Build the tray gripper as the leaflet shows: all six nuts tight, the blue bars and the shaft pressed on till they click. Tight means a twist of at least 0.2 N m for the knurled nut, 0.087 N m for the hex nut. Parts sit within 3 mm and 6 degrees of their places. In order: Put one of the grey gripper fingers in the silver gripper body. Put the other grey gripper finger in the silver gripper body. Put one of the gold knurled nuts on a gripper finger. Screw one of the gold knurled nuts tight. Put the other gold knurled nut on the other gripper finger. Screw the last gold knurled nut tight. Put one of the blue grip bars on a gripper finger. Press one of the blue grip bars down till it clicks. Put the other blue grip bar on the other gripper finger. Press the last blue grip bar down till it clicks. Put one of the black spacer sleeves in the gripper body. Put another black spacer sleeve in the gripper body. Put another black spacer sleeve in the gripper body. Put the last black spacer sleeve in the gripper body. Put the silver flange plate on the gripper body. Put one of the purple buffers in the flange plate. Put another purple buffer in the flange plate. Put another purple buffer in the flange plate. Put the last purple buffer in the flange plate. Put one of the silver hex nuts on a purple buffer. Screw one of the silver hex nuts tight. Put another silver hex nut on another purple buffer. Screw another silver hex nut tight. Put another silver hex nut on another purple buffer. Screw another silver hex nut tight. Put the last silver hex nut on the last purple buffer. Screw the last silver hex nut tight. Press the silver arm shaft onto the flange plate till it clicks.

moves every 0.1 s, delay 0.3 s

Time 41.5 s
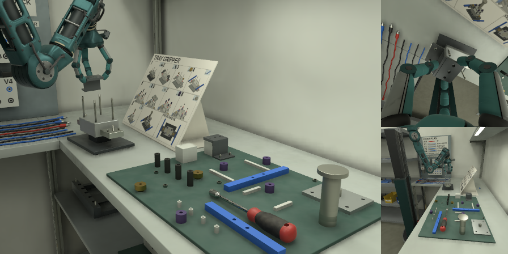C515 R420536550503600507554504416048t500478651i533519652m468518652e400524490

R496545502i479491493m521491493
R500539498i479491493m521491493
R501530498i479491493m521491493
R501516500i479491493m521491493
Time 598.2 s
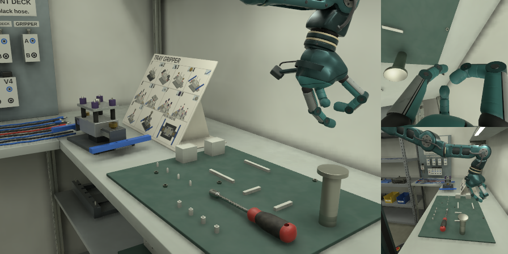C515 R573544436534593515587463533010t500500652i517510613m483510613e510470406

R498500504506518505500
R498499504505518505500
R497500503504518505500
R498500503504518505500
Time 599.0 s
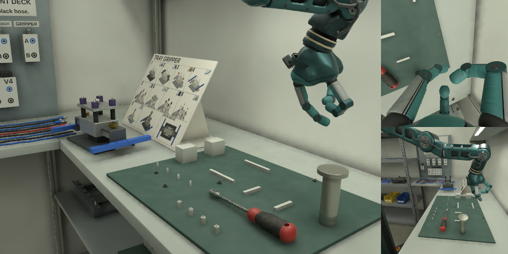C515 R571544439530595512594473478010t500500652i517510613m483510613e511470404

R497500503503518506500
R497500503502519506500
R497500503501519506500
R497500503501518506500
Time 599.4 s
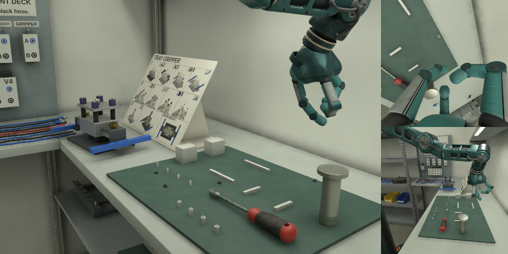C515 R570544440525596509587482453010t500500652i517510613m483510613e511471403

R497500503501518506500
R497500503500518505500
R498500504500519505500
R497501504500519505500
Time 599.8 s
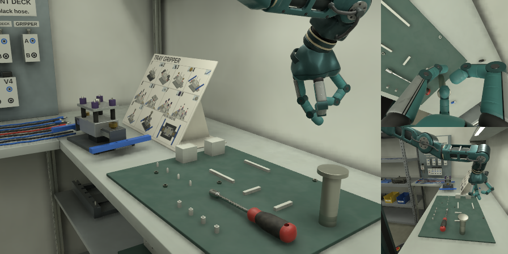C515 R568544441518598505572490431010t500500652i517510613m483510613e510472402

R498500504499519505500
R498501504499519504500
R499500504499519504500
R498501504499519503500
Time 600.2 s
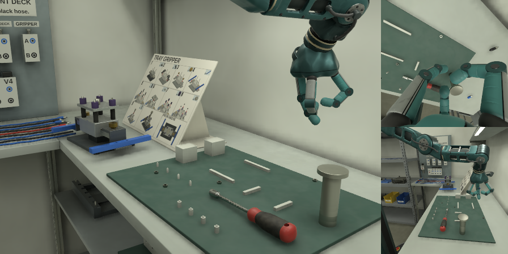C515 R567544442511599501552495414010t500500652i517510613m483510613e509474402

R498500505499519503500
R497501505500519502500
R498501505500519502500
R498501505499519501500
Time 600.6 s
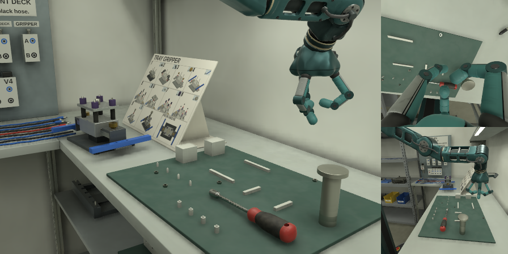C515 R566545444505600497527496404010t500500652i517510613m483510613e508476403

R498500505499519501500
R498501505500519501500
R498502505500519500500
R499502506500519500500
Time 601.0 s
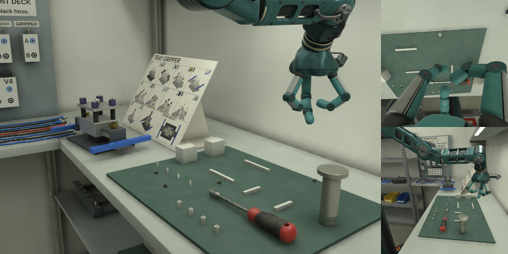C515 R565545446501600496499496400010t500500652i517510613m483510613e505480404

R499502506501520500500
R499501507501520499500
R499502508502519499500
R500503508502519499500
